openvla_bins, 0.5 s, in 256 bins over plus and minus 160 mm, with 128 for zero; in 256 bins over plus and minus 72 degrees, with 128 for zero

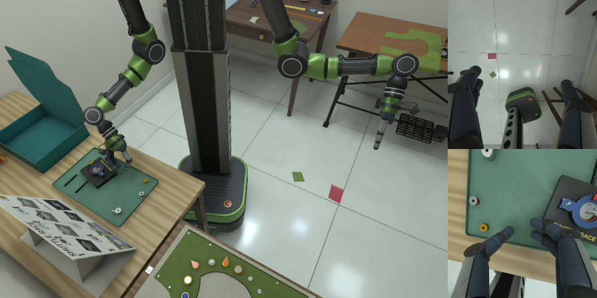R -436 75 1209, 1 86 50, -95 -14 27, 25, tips 0 -22 146, 12 21 146, -12 20 147. L 571 -60 1028, 16 71 69, -56 64 -53, 126, tips 0 75 145, 12 -74 147, -12 -74 147. Base. Camera 1022, -3 -65 -76

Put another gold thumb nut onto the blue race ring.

188 148 126 109 83 110 52 128 128 128 128 128 128 128 128 128 128 128 128 128 128 128 255 128 128 128 128 128 128 128 128 128 128 128 128
